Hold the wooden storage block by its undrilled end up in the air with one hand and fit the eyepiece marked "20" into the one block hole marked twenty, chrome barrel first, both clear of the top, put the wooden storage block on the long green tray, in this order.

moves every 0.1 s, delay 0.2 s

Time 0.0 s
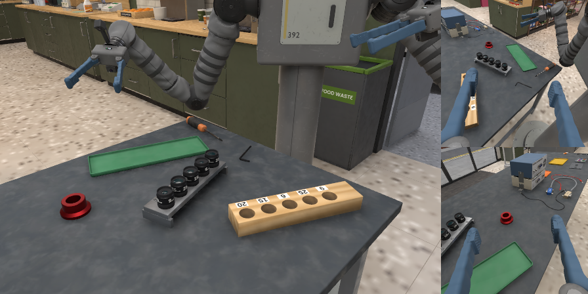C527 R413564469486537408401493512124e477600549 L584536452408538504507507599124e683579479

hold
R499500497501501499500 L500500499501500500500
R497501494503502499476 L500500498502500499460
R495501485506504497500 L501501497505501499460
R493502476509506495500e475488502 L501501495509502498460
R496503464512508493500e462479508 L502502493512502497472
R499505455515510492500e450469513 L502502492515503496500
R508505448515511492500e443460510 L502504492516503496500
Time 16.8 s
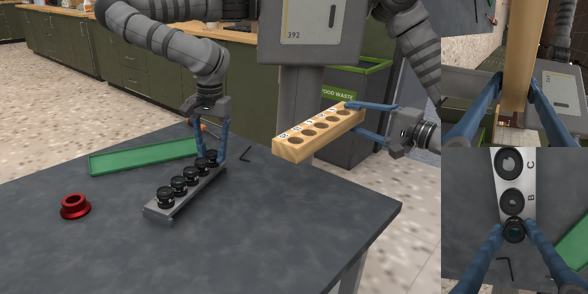C527 R496607443500600500409500540036e430519489 L584580453431500572499400499037e673585477

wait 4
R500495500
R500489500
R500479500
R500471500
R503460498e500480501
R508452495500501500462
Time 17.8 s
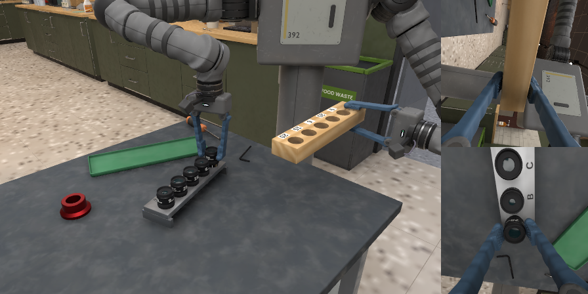C527 R495602443500600500409500541038e429517490 L584580453431500572499400499037e673585477

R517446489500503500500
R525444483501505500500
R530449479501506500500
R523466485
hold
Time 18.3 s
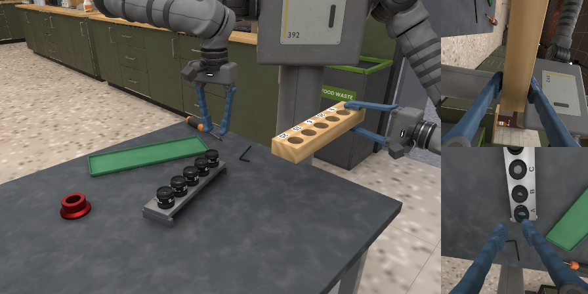C527 R501581439500600499410501544011e433506484 L584580453431500572499400499037e672585477

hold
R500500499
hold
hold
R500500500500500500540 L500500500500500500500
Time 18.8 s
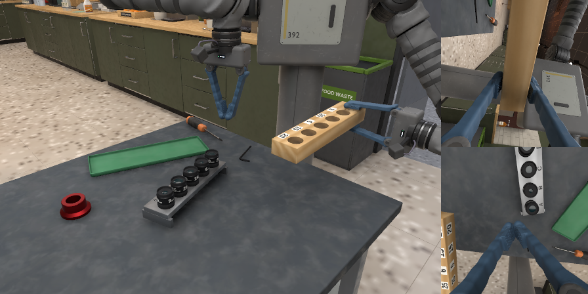C527 R506575436500600500411500547000e436505481 L584580453431500572499400499037e673585477

R500500500500500500540
R500500500500500500540
R500500500500500500540
R500500500500500500540
R500500500500500500540
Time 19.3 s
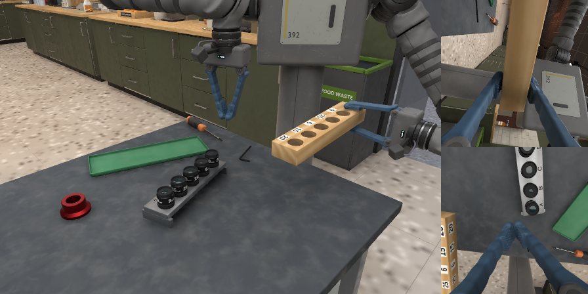C527 R506575436500600500411500546015e436505481 L584580453431501572497400498037e673585477

R500500500500500500524
hold
R500501501
R496507503500499500500
R492516506
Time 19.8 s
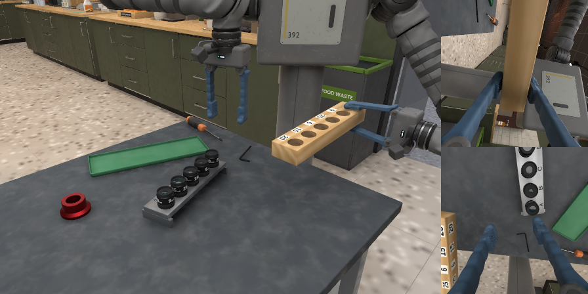C527 R506575436500600500411500546064e436505481 L584580453431501572497400499037e673585477

R485528510500497500500
R480538513500496500500
R477544515500496500500
R478545515500496500500
R485541511
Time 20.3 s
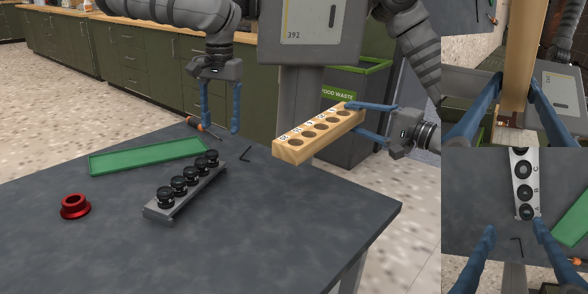C527 R500587440500600500410500543064e431510486 L584580453431501572497400499037e673585477

R491536507
R496531503
R498529501
R500524500
R500519500
